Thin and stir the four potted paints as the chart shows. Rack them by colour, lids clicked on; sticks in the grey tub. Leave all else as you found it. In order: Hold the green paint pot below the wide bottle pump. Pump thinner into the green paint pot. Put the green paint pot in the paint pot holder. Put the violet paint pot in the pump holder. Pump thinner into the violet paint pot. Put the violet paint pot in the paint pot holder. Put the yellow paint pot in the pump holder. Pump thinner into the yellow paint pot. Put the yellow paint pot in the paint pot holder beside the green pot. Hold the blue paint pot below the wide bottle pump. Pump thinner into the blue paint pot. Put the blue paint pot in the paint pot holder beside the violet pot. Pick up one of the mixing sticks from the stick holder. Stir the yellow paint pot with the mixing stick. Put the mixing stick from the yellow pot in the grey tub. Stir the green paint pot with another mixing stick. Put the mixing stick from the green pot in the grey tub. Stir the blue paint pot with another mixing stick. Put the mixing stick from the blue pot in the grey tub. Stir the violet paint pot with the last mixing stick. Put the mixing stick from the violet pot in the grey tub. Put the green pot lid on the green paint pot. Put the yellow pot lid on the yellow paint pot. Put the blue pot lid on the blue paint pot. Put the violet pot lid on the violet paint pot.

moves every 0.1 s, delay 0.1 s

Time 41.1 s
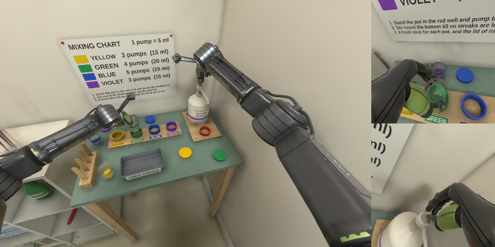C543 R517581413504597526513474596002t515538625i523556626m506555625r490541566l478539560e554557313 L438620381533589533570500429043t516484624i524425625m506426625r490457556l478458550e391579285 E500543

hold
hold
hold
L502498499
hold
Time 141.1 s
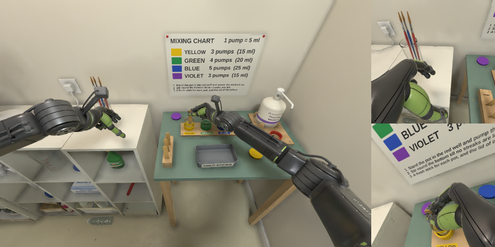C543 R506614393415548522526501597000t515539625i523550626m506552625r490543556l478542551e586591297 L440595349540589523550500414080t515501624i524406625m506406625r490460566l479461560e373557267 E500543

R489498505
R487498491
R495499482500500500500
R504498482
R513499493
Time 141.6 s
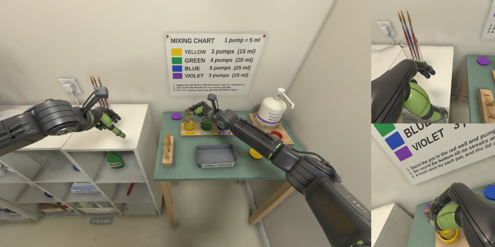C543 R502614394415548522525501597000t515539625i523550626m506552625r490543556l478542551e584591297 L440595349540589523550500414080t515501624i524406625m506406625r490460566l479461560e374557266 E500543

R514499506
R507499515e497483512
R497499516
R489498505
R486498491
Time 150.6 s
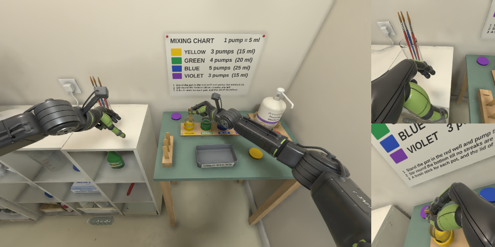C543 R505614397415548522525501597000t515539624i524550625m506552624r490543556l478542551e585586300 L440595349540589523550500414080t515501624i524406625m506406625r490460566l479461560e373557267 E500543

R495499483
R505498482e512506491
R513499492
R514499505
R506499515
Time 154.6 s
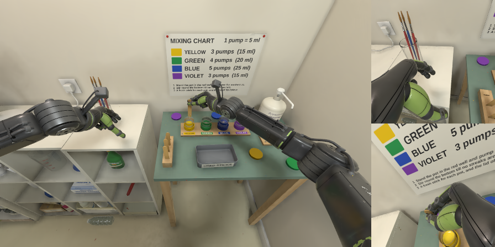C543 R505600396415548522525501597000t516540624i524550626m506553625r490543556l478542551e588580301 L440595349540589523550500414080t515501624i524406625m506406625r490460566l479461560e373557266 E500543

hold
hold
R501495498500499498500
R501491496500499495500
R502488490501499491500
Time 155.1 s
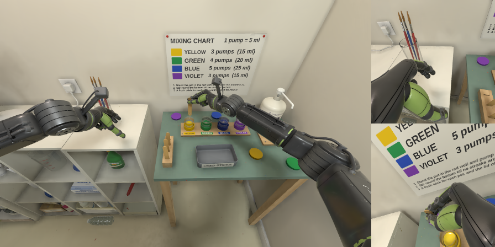C543 R505599396415549521525501597000t516540624i524550626m506553625r490543556l478542551e588579302 L440595349540589523550500414080t515501624i524406625m506406625r490460566l479461560e373557266 E500543

R503489484501498487500
R505493477500498483500e511484500
R505499470500498482500t503517494m500495497e514484498
R507504466500497481500
R507508464500497481500
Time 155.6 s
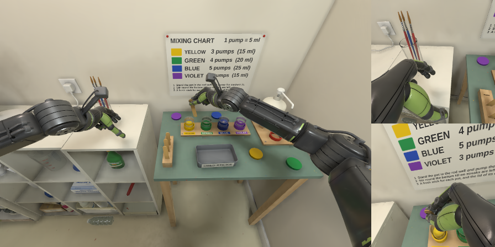C543 R507596387430568520522494597000t516540624i524550626m506553625r490543556l478542551e593572301 L440595349540589523550500414080t515501624i524406625m506406625r490460566l479461560e373557266 E500543

R507511463500497481500
R507514461500497481500
R508515462500497481500
R509517463500497481500
R510518466500497481500e503495499
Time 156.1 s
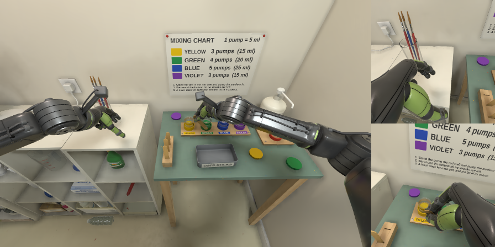C543 R512603368457588518514486598000t515540624i524550626m506553625r490543556l478542551e599569298 L440594349540589523550500414080t515501624i524406625m506406625r490460566l479461560e373557267 E500543

R511520467500497481500e501496500
R512523470500497481500e499498501
R512527472499498481500
R511529477499498481500
R509532482500497481500
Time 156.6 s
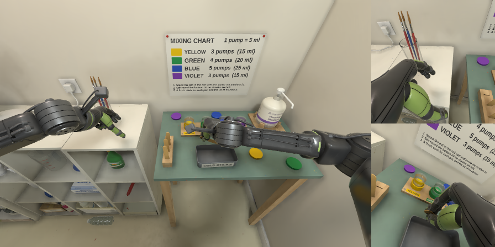C543 R520615351489598518504483598000t515540624i524550626m507553625r490543556l478542551e599569298 L440595349540589523550500414080t515501624i524406625m506406625r490460566l479461560e373557267 E500543

R506532487500497482500
R503531491500498484500
R502523496500499489500e485506507
R501514498500499493500
hold
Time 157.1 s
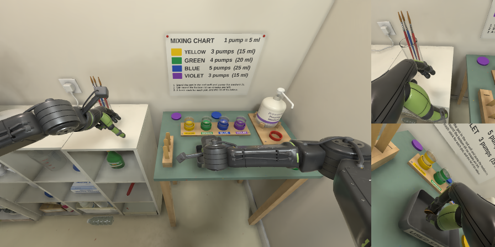C543 R524631346517597518495483598000t515540624i524550626m507553625r490543556l478542551e592574301 L440595349540589523550500414080t515501624i524406625m506406625r490460566l479461560e373557267 E500543

hold
R501499499
hold
hold
hold
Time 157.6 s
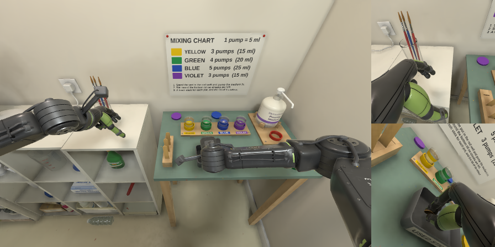C543 R524633346520596518494483598000t515540624i524550626m507553625r490543556l478542551e591574302 L440594349540589523550500414080t515501624i524406625m506406625r490460566l479461560e373557267 E500543

R501498499t502509497i499498499m500497498
R501497499t500499500i500501500m500499500
R501496499t500498500i500503501m500502500
R501495499t500497500i501506501m500504500
R501489499t500492500i501514501m500511500r500499502l500499501
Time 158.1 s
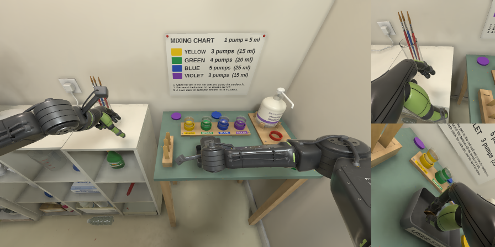C543 R524632345520596518494483598000t515537625i523550626m507554625r490543556l478542551e591573302 L440594349540589523550500414080t515501624i524406625m506406625r490460566l479461560e373557267 E500543

R500483499t500491500i500513500m500508500r500498506l501498505
R499486500500500502500t500496500r500499504l500499503
R497492501500500505500i500503499r500498504l501499505
R495494503499500509500r500499505l501499504
R492492504498500513500
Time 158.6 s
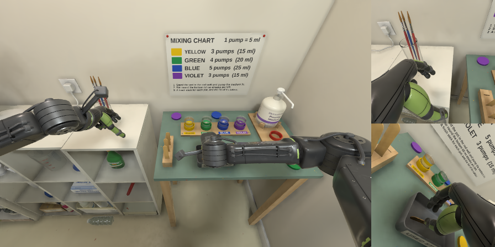C543 R523627346517597518494483598018t515530625i524564626m507563625r490541561l478540555e592572302 L440594349540589523550500414080t515501624i524406625m506406625r490460566l479461560e373557267 E500543

R490491506498499516500l500500502
R488490506498499518500r500500502l500500501e509500494
R488489506497499518500
R487489506497499519500
R488490507498499519500
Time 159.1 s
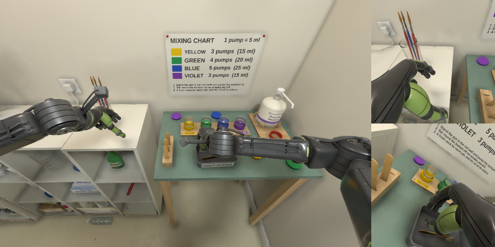C543 R515622349488598513497487599017t515531625i524563626m507563625r490540566l479539559e597572299 L440595349540589523550500414080t515501624i524406625m506406625r490460566l479461560e373557267 E500543

R487490507498499519500
R488490506498499518500
R488491506497499519500
R487491506497499519500e503504496
R487491506498500518500
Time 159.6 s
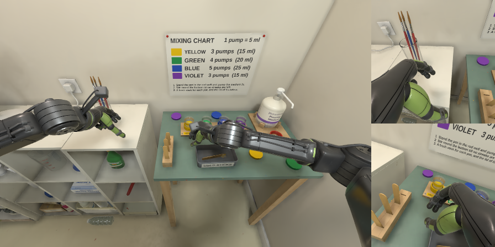C543 R506617353455589507499491600017t515531625i524563626m507563625r490540566l479539559e601576295 L440595349540589523550500414080t515501624i524406625m506406625r490460566l479461560e373557267 E500543

R487490507498500518500
R487491507498499519500
R487492506498499519500
R487492506498499518500
R488492505498499517500
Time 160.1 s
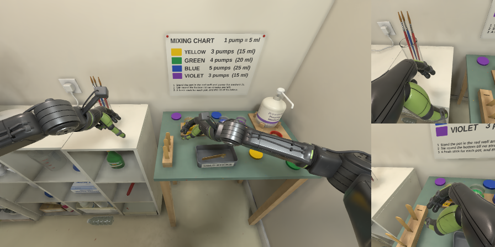C543 R498613356428569503500496600017t515531625i524563626m507563625r490540566l479539559e600581293 L440595349540589523550500414080t515501624i524406625m506406625r490460566l479461560e373557267 E500543

R490493504498500515500
R493495503498500511500
R496496502499500507500
R498497500
R500499499500500501500
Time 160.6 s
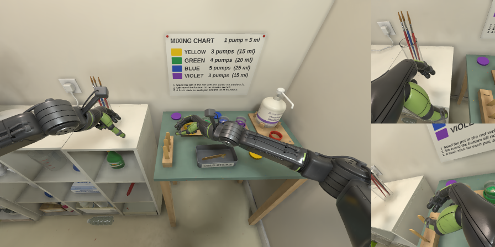C543 R492609359414551499499500600017t515531625i524563626m507563625r490540566l479539559e598585292 L440595349540589523550500414080t515501624i524406625m506406625r490460566l479461560e373557267 E500543

hold
hold
R496503498
R491508496
R486512496
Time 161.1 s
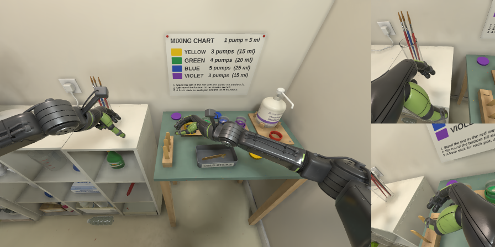C543 R491610359413550499499500600017t515531625i524563626m507563625r490540566l479539559e597586292 L440595349540589523550500414080t515501624i524406625m506406625r490460566l479461560e373557267 E500543

R483514498
R484512499
R488509499
R495504499
R499501498
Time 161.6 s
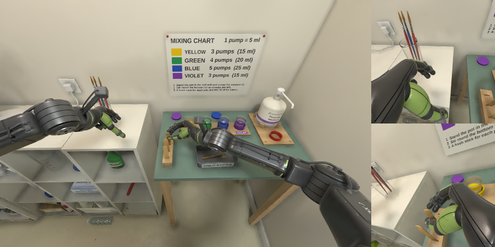C543 R483616358413550499499500600017t515531625i524563626m507563625r490540566l479539559e590593293 L440595349540589523550500414080t515501624i524406625m506406625r490460566l479461560e373557267 E500543

hold
hold
Rt500506500i500494500m500495500
hold
Rt500506500i500494500m500495500
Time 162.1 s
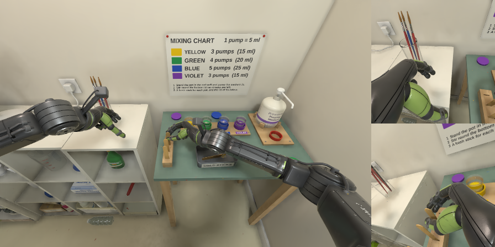C543 R482617358413550499499500600015t515532625i524562626m507562625r490540566l479539559e590594293 L440595349540589523550500414080t515501624i524406625m506406625r490460566l479461560e373557267 E500543

Rt500505500i500493500m500495500
Rt500505500i500494500m500495500
Rt500505500i500494499m500495500
Rt500502499i499497499m500499500
Rt500507497i498495498m499498498r500501499l500500499
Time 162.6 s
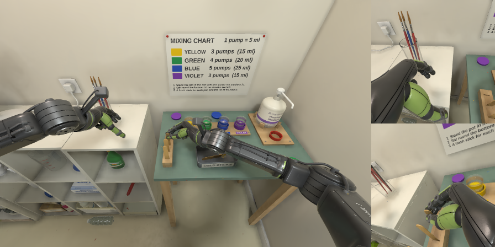C543 R482617358413550499499500600000t515539625i525553626m507554626r490540566l479539559e590594293 L440595349540589523550500414080t515501624i524406625m506406625r490460566l479461560e373557267 E500543

R501498499t501513495i498493497m499496497r500500497l500500497
R501492499t502515494i498492497m499494497l501500497e502493504
R501485499r500500497
R501474499t502514495r500500497l501501498
R502468499t502513495r500500497l500500498
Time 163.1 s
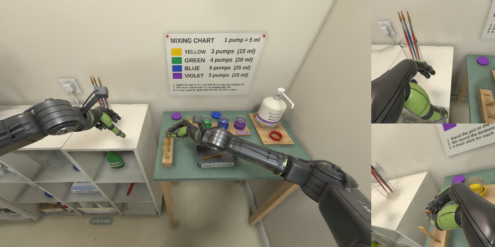C543 R482614358413550499499500600000t515541624i524552626m506554625r490540563l479539556e590591294 L440595349540589523550500414080t515501624i524406625m506406625r490460566l479461560e373557267 E500543

R505474501500502500500r500500497l500500498
R510484505500504500500r500500497l500500498
R519488513501506500500
R529487521502509500500m500494497r500501498l500501498 L501499499
R538488527501512500500e512492496
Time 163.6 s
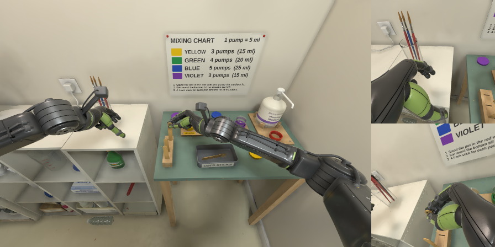C543 R486602361414550504505499600000t515541624i524552626m506554625r490540559l479540553e593587295 L440595349540589523550500414080t515501624i524406625m506406625r490460566l479461560e373557267 E500543

R542489530501513500500e512491496
R543489532502513500500i498492497r500501499l500501499e511492497
R542491531502512499500e508495497
R542492531502512499500e506496498
R542493531501513500500r499501499e504496499
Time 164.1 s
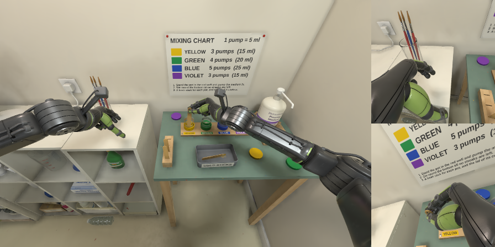C543 R507597378417550525527497596000t515541624i524552626m507554625r490541557l478542551e599583293 L440595349540589523550500414080t515501624i524406625m506406625r490460566l479461560e373557267 E500543

R539497528501513500500
R534499525502512500500
R523504516501510500500
R511506508501507500500
R504505502
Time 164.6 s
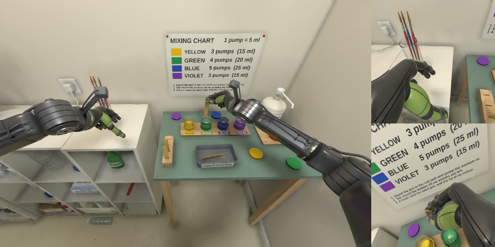C543 R526597393425550543547495588000t515541624i524552626m507554625r490542556l478542551e600584292 L440595349540589523550500414080t515501624i524406625m506406625r490460566l479461560e373557267 E500543

hold
hold
hold
R502504499498500500500
R502511499496500500500
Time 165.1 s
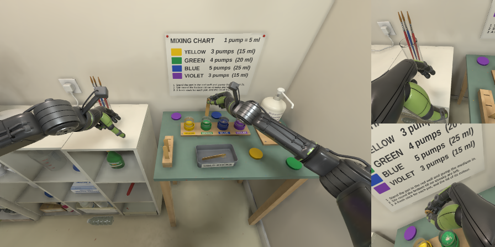C543 R527598394426550545549494587000t515541624i524552626m507554625r490542556l478542551e599585292 L440595349540589523550500414080t515501624i524406625m506406625r490460566l479461560e373557267 E500543

R502519500494500500500
R501525500494500501500
R501526499496500501500e496505500
R501523499e497505499
R505512505
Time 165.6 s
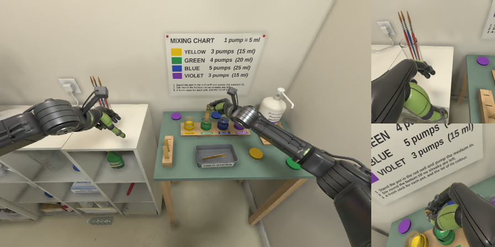C543 R528609395426553541549502587000t515541624i524552626m507554625r490542556l478542551e598587292 L440595349540589523550500414080t515501624i524406625m506406625r490460566l479461560e373557267 E500543

R506503509
R498498504
R488499494
R490499485
R499498482
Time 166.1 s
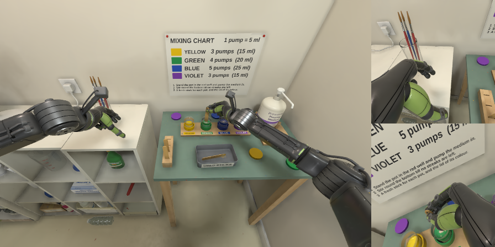C543 R527613396426553541549502587000t515541624i524552626m507554625r490542556l478542551e596588292 L440595349540589523550500414080t515501624i524406625m506406625r490460566l479461560e373557266 E500543

R510499490
R516499502t502512496m499493496r500501499
R511499513500500500500
R502499517
R491498508
